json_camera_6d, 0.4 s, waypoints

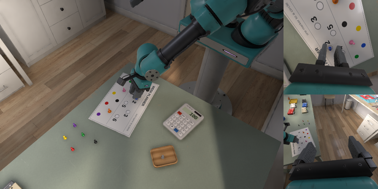R -71 -439 873, -76 65 -4, -63 -71 33, 94. L -27 -7 848, -28 70 65, -44 -70 56, 24. Camera 710, -4 -62 -79
{"right": {"position": [-0.071, -0.439, 0.873], "rotation": [-0.182, -0.275, -0.944, -0.628, -0.706, 0.327], "gripper": 0.094}, "left": {"position": [-0.027, -0.007, 0.848], "rotation": [-0.855, 0.127, -0.503, -0.437, -0.700, 0.565], "gripper": 0.024}}

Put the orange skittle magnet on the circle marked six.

{"right": {"position": [-0.071, -0.439, 0.873], "rotation": [-0.182, -0.275, -0.944, -0.628, -0.706, 0.327], "gripper": 0.094}, "left": {"position": [-0.099, 0.014, 0.809], "rotation": [-0.847, 0.125, -0.517, -0.445, -0.699, 0.560], "gripper": 0.024}}
